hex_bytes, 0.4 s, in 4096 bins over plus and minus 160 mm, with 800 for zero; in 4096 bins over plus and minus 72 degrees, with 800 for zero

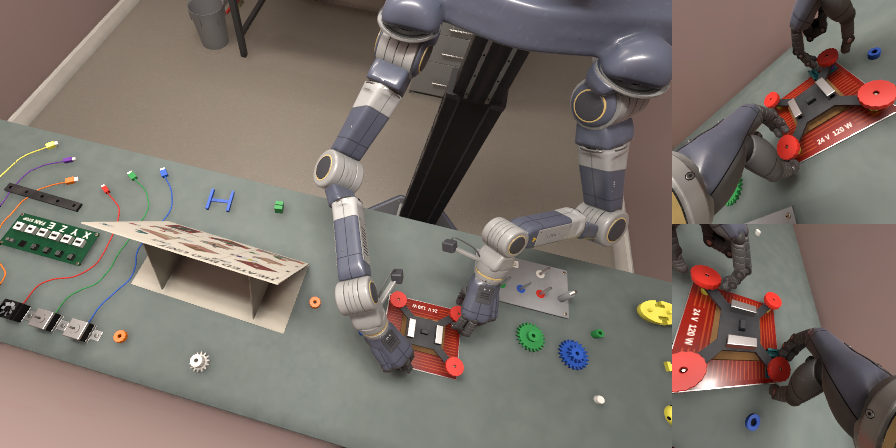R 154 874 136, -1 100 1, 73 1 -68, 47, tips 15 16 124, 24 77 125, 6 78 125, -10 39 64, -21 39 59. L 330 871 222, -1 100 0, 22 0 97, 46, tips 15 -16 124, 23 -77 125, 6 -78 126, -10 -41 65, -22 -40 58. Base. Camera 921, 3 88 47, 100 -3 0

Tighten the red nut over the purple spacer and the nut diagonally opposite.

7F180C8047F680059D82480080080080080080080080080080080C8068008008007FE80D8067FD7FA5A384680080080080080080080080080080080080080B80380E800800800
